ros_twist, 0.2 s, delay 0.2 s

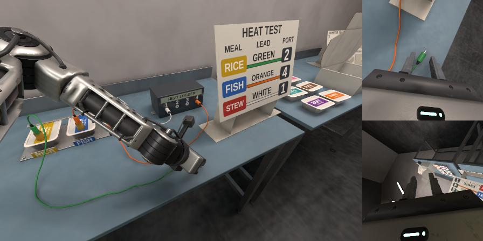R 123 -503 342, 81 -40 -42, 3 75 -66, 32. L 424 65 36, 56 -32 -76, -50 -87 0, 37. Base. Head 17 38. Camera 123 25 422, 75 23 -61, 29 -96 0

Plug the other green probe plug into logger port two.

right_twist: {linear: {x: 0.000, y: 0.000, z: 0.000}, angular: {x: 0.00, y: 0.00, z: 0.00}}
right_gripper: {position: 0.032}
left_twist: {linear: {x: 0.006, y: -0.006, z: -0.022}, angular: {x: 0.00, y: 0.00, z: 0.00}}
left_gripper: {position: 0.037}
cmd_vel: {linear: {x: 0.000, y: 0.000}, angular: {z: 0.00}}
head: {pan: 0.00, tilt: 0.00}
